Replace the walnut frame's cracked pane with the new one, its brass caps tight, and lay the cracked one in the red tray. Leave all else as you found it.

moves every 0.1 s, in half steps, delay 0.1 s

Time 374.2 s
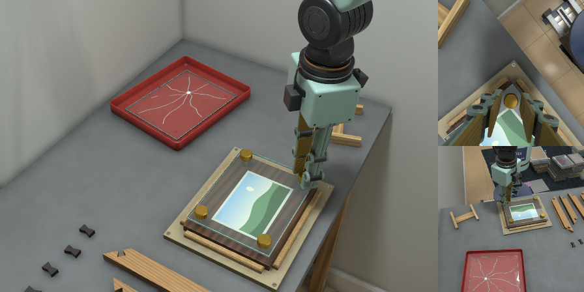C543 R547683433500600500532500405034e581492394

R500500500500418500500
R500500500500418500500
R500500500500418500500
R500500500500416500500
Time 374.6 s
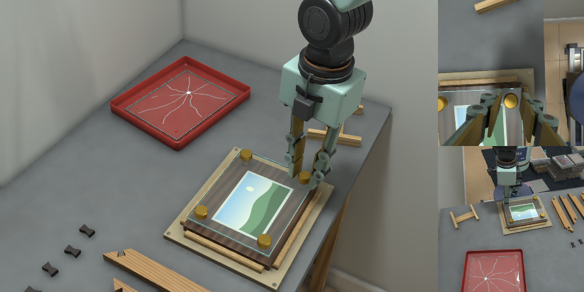C543 R547683433500600500581500441034e581492394

R500500500500416500500
R500500500500418500500
R500500500500418500500
R500500500500424500466
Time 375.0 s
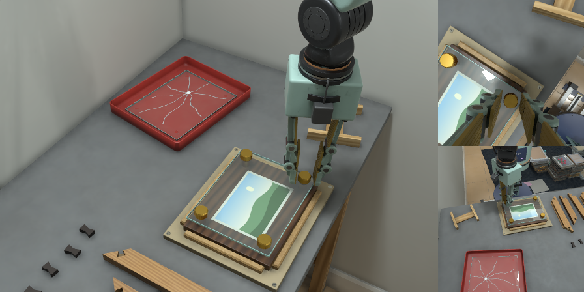C543 R547683433500600500600500508034e581492394

R500500500500452500500
hold
hold
hold
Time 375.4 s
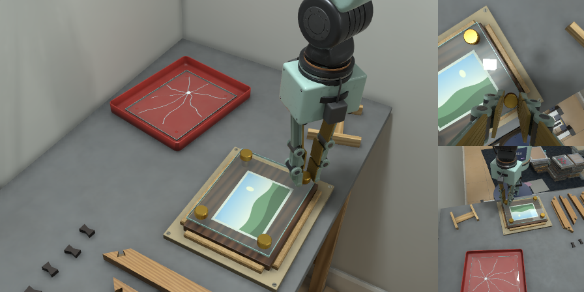C543 R547683433500600500593500536024e581492394

hold
hold
hold
R500500500500534500500
R500500500500568500500
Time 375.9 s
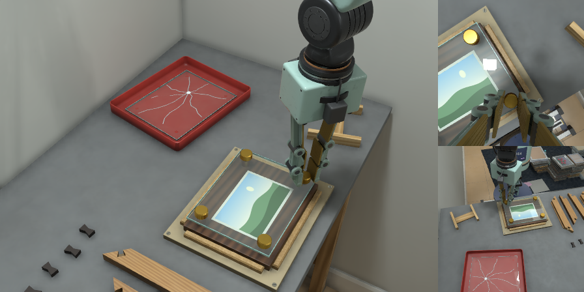C543 R547683433500600500594500534024e581492394

R500500500500582500500
R500500500500582500500
R500500500500584500500
R500500500500584500500
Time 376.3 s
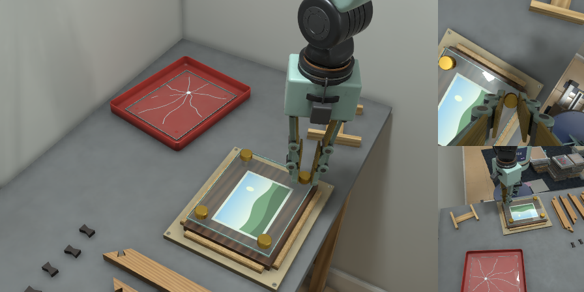C543 R547683433500600500598500481024e581492394

R500500500500582500500
R500500500500582500500
R500500500500582500500
R500500500500584500500
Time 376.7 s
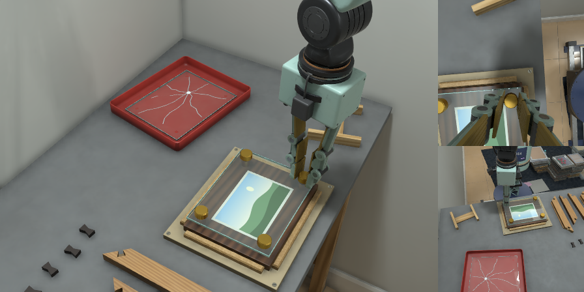C543 R547683433500600500569500427024e580492394

R500500500500584500500
R500500500500582500500
R500500500500582500500
R500500500500582500500
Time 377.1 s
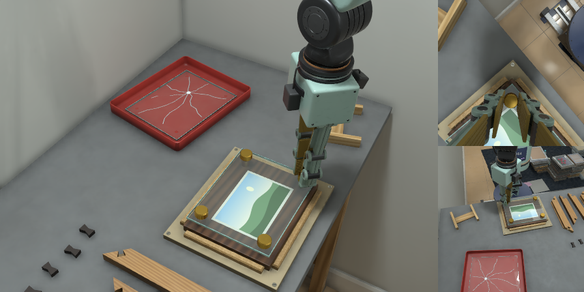C543 R547683433500600500513500401024e581492394

R500500500500582500500
R500500500500582500500
R500500500500584500500
R500500500500584500500
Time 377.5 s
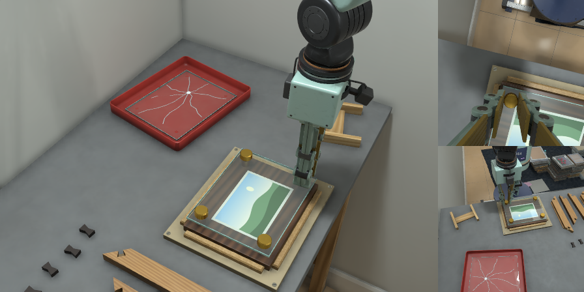C543 R547683433500600500453500412024e581492394

R500500500500582500500
R500500500500582500500
R500500500500582500500
R500500500500582500500
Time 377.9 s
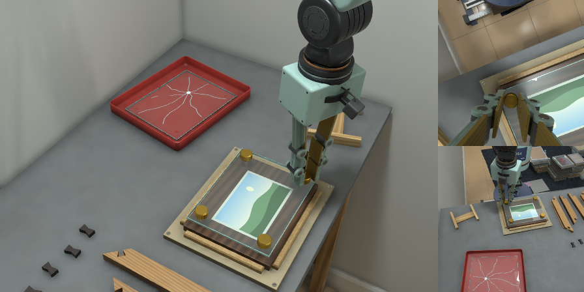C543 R547683433500600500410500456024e581492394

R500500500500582500500
R500500500500584500500
R500500500500584500500
R500500500500582500500
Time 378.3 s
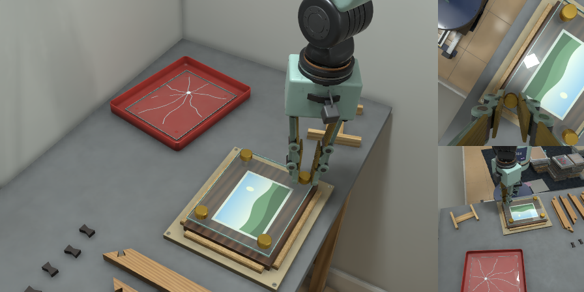C543 R547683433500600500401500516024e581492394

R500500500500582498500
R500500500500584498500
R500500500500584500500
R500500500500582502500
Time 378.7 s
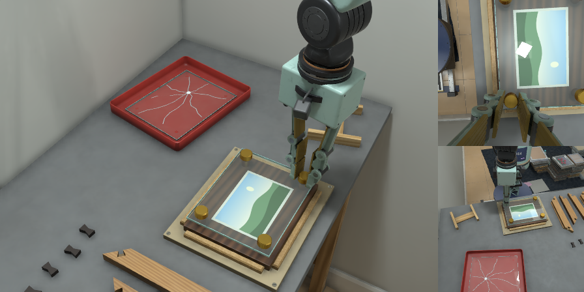C543 R547683433501600500435500576024e580492394

R500500500500582500500
R500500500500582498500
R500500500500582498500
R500500498500578502510
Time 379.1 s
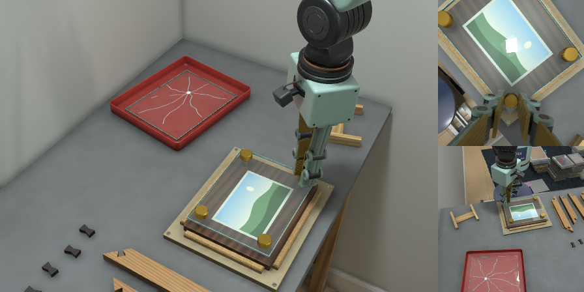C543 R547683433501600500491500600024e580492394

R500500498500550502500
hold
hold
hold
